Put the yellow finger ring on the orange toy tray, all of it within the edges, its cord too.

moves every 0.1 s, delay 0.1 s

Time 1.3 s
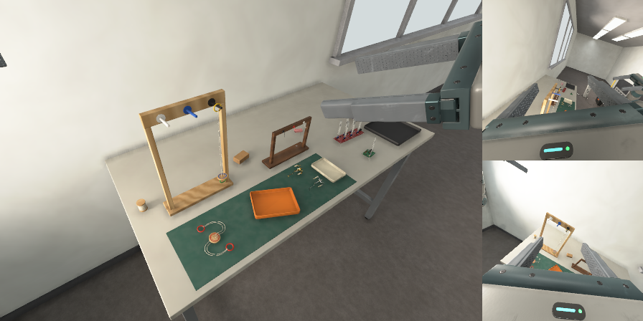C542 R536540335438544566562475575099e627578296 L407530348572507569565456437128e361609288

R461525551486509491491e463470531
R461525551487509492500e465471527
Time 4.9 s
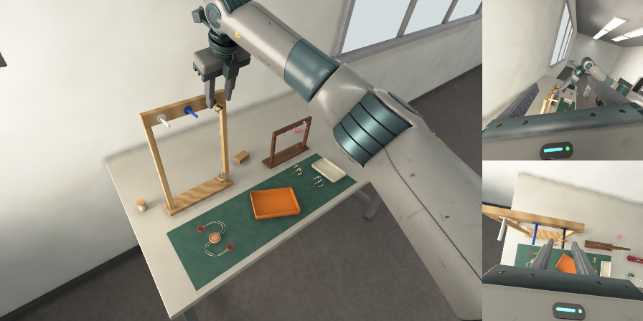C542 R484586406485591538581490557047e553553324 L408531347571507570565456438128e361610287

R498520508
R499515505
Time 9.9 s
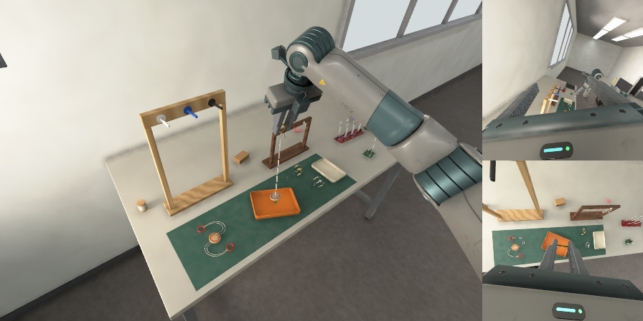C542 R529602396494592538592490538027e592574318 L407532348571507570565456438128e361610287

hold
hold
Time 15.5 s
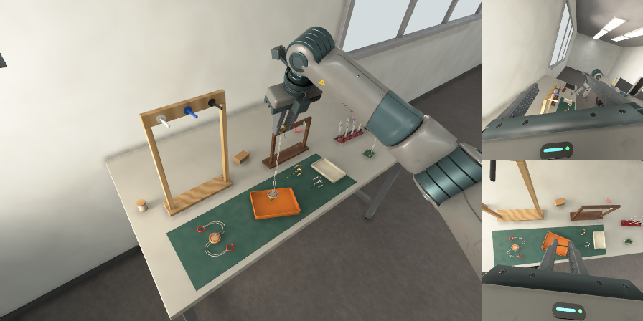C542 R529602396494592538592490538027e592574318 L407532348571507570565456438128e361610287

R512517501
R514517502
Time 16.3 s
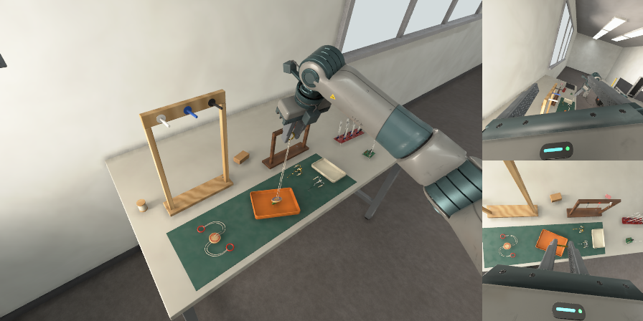C542 R538611398494592538592490538027e598579315 L407532347571507570565456438128e361610287

R517508501
R514510501
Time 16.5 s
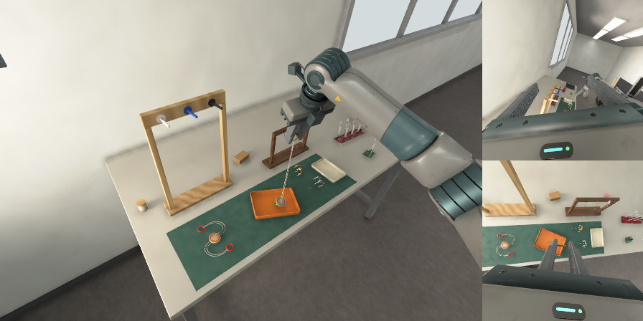C542 R540612398494592538592490538027e600580314 L407532347571507570565456438128e361610287

R509513502
R500515504
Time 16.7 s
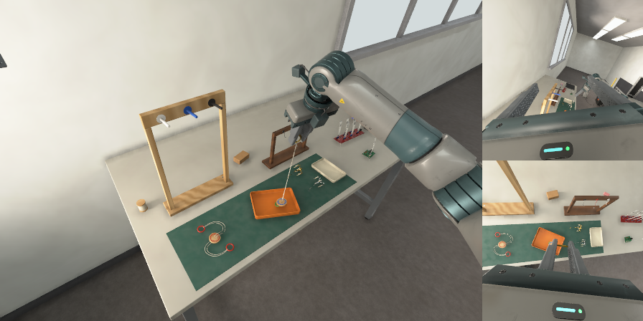C542 R543614398494592538592490538027e601581313 L407532348571507570565456438128e361610287

R490518506
R480521507
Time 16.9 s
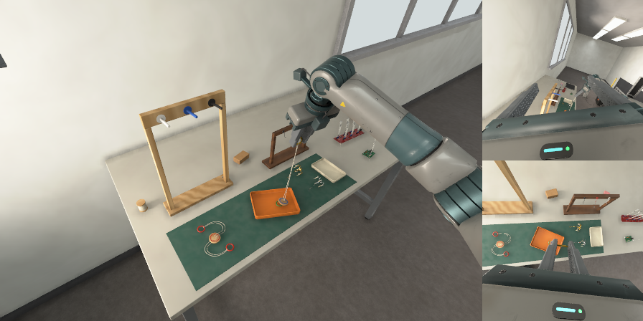C542 R545615398495592538593491537027e601581311 L408530348572507569565456437128e361609288

R474525507
R471530505
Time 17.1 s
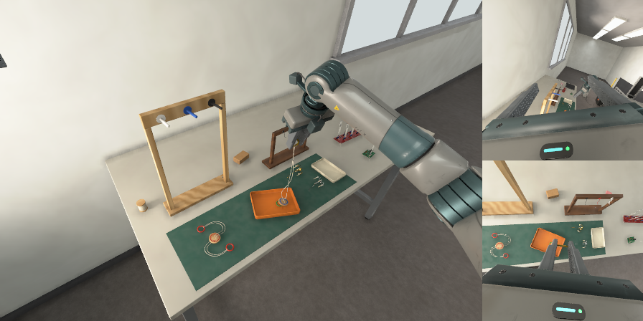C542 R542619399495593537593491537027e599582312 L408530348572507569565456437128e361609288

R471533503
R472536500
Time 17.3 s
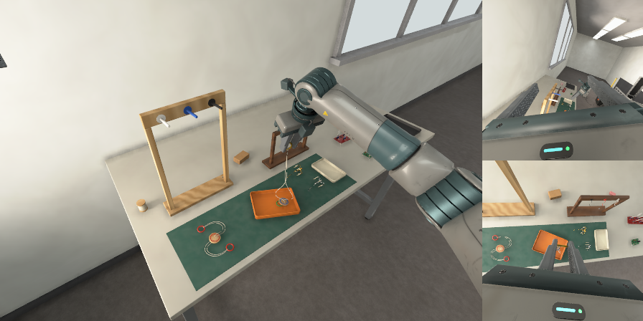C542 R536625402494593537592490538027e595585315 L407532348571507570565456438128e361610287

R473537497
R477539493e481526496
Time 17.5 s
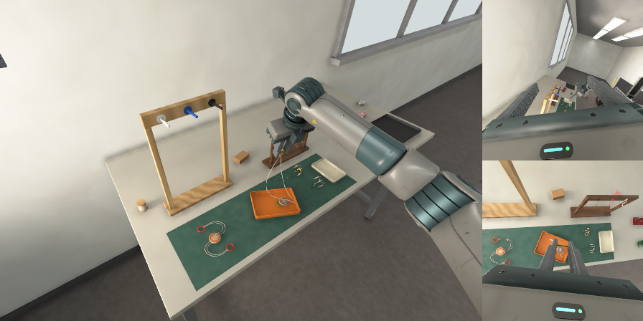C542 R531631402494593537592490538027e591588315 L407532348571507570565456438128e361610287

R481540490
R487541486
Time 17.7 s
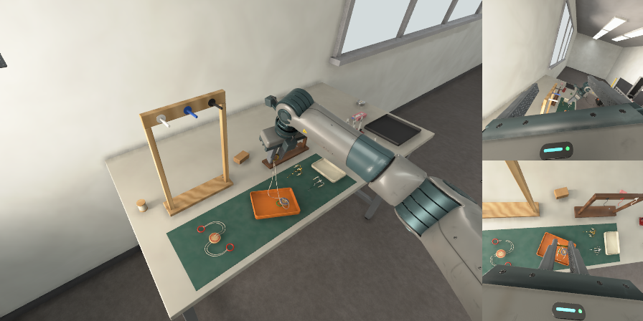C542 R527637401494593537592490538027e588591315 L407532347571507570565456438128e361610287

R494542485
R501544484
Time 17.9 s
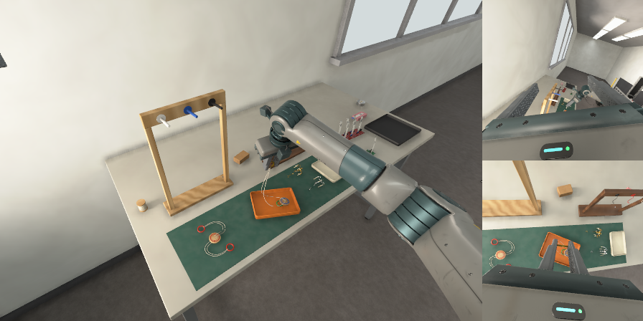C542 R524644400494592538592490538027e586596313 L407532347571507570565456438128e361610287

R506544485
R509544487500500501500
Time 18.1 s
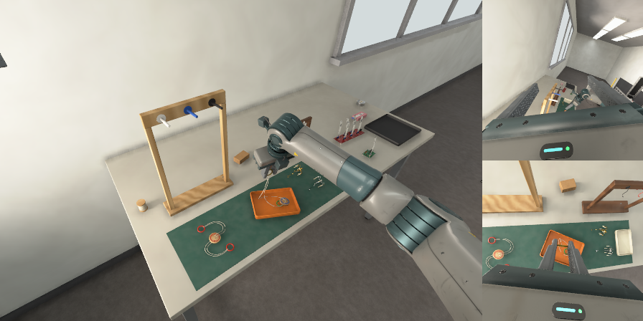C542 R524651397494592538592490538027e587600311 L407532347571507570565456438128e361610287

R510544490
R509545495
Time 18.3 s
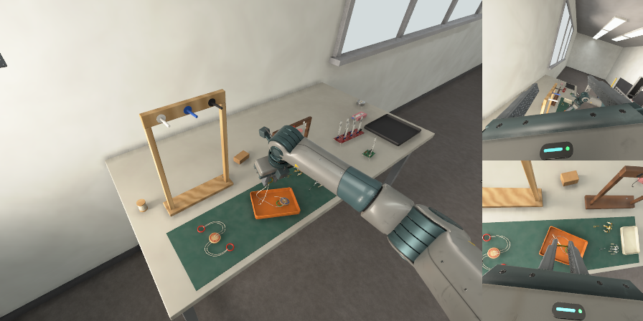C542 R525659395494592538592490538027e588605309 L407531348571507570565456438128e361610287

R507545500
R502543505
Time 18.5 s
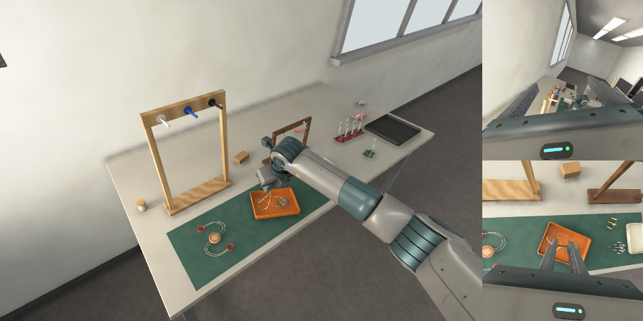C542 R527666394494592537592491538027e589608306 L407531348571507570565456438128e361610287

R498539507
R496532506
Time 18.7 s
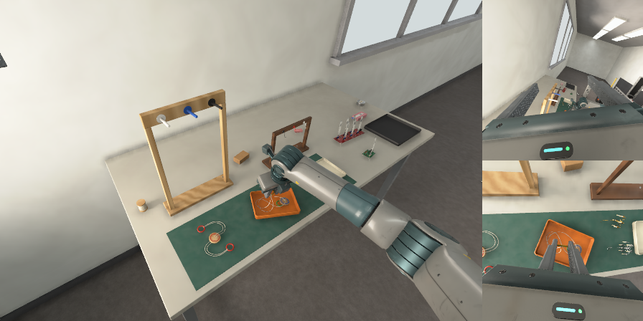C542 R528673394494593537593491537027e587610304 L408530348572507569565456437128e361609288

R495525504
R495518502
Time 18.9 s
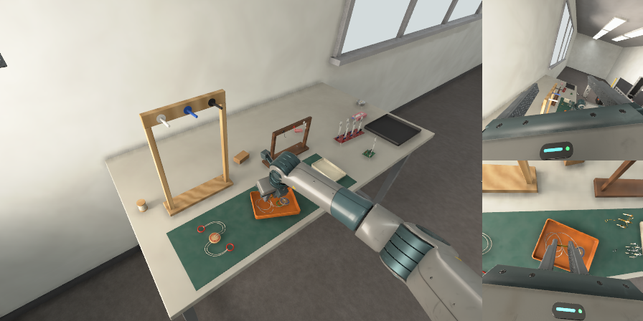C542 R526680396494593537592491538027e585612305 L407532348571507570565456438128e361610287

R497514501
R498508500
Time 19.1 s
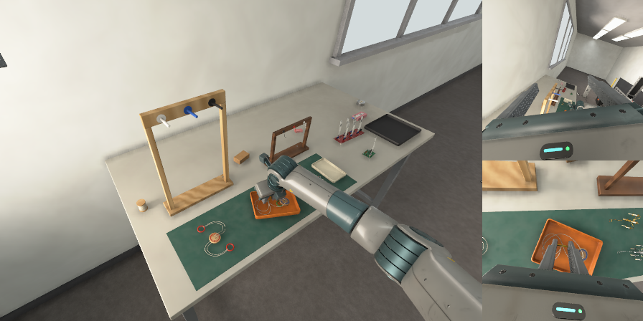C542 R526684397494593537592491538027e583614305 L407532348571507570565456438128e361610287

R499503499
hold
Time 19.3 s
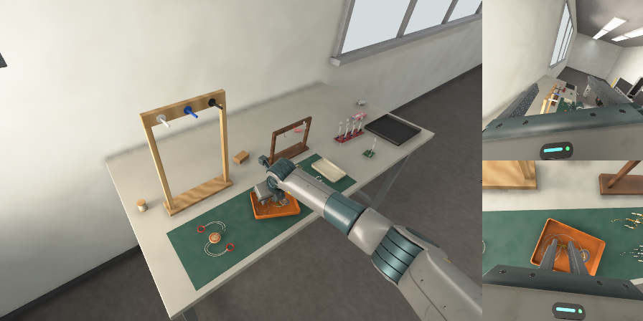C542 R525686397494592537592491538027e581614305 L407532348571507570565456438128e361610287

hold
hold
